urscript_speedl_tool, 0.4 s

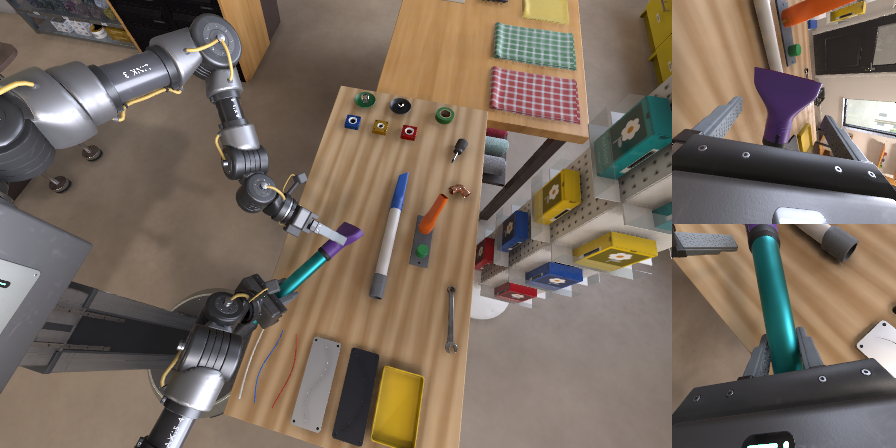R -139 752 165, 46 78 43, 67 1 -74, 34. L -30 705 292, 78 59 -23, 40 -74 -54, 110. Camera 1697, -2 91 41, 100 2 0

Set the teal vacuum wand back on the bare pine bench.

speedl(in_tool([0.019, -0.008, 0.002, 0.02, 0.07, 0.16]), a=5) # right
rq_move(255) # right
speedl(in_tool([-0.047, 0.020, -0.019, 0.10, -0.69, 0.15]), a=5) # left
rq_move(1) # left
